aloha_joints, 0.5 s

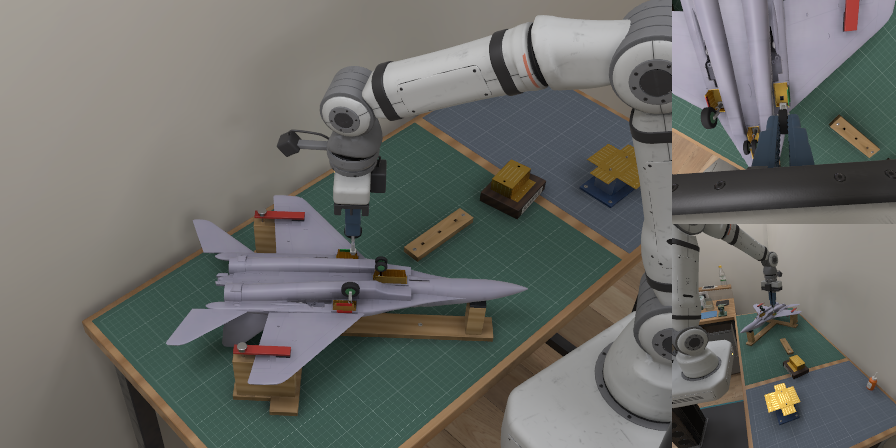R joints -37 12 107 -1 61 -15, 433 271 180, 1 -2 -100, 79 -61 2, 8. Torso joints 396. Camera -315 817 1131, 57 -40 -72, -57 -82 0
[-0.639, 0.210, 1.867, -0.022, 1.071, -0.259, 0.07, 0.396]

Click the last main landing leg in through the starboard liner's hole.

[-0.642, 0.222, 1.890, -0.032, 1.033, -0.258, 0.00, 0.397]
